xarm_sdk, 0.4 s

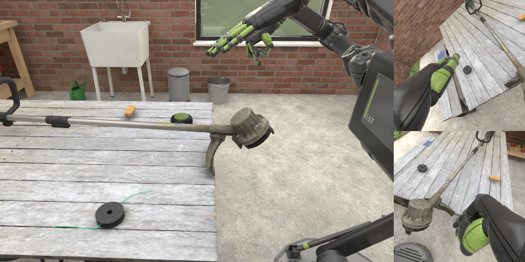R 352 -352 333, -13 45 -88, 98 -6 -17, 0, tips 21 44 81, 18 48 125, 6 44 74, -10 40 66, -22 39 60. L 426 -4 444, 0 0 -100, -100 0 0, 31, tips 55 -104 74, 27 -145 95, 5 -154 101, -17 -145 97, -40 -124 84. Camera 538 591 620, 3 -85 -52, -100 -4 0
right.set_servo_cartesian([351.8, -351.9, 333.4, -169.0, -25.8, 81.7])
right.set_gripper_position(0)
right.move_thumb(20.9, 44.0, 80.7)
right.move_index(17.5, 48.0, 124.6)
right.move_middle(5.9, 43.7, 74.2)
right.move_ring(-10.2, 40.0, 65.9)
right.move_little(-22.3, 38.8, 60.0)
left.set_servo_cartesian([426.5, -4.0, 444.5, 179.9, 0.0, -89.9])
left.set_gripper_position(275)
left.move_thumb(55.3, -103.8, 74.3)
left.move_index(26.9, -145.3, 95.0)
left.move_middle(4.7, -154.3, 101.4)
left.move_ring(-17.3, -145.2, 97.3)
left.move_little(-40.1, -124.4, 83.6)

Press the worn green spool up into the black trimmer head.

right.set_servo_cartesian([364.4, -311.6, 311.3, -164.2, -26.7, 89.6])
right.move_thumb(21.3, 44.5, 81.1)
right.move_index(17.5, 48.2, 124.8)
right.move_middle(5.7, 43.8, 74.1)
right.move_ring(-10.2, 40.0, 65.8)
right.move_little(-22.3, 38.8, 59.9)
left.set_servo_cartesian([427.2, -3.8, 444.3, 180.0, 0.0, -89.9])
left.set_gripper_position(271)
left.move_thumb(56.1, -104.2, 74.5)
left.move_index(26.8, -145.5, 95.0)
left.move_middle(4.6, -155.2, 100.6)
left.move_ring(-17.3, -144.7, 98.0)
left.move_little(-40.0, -124.7, 83.6)
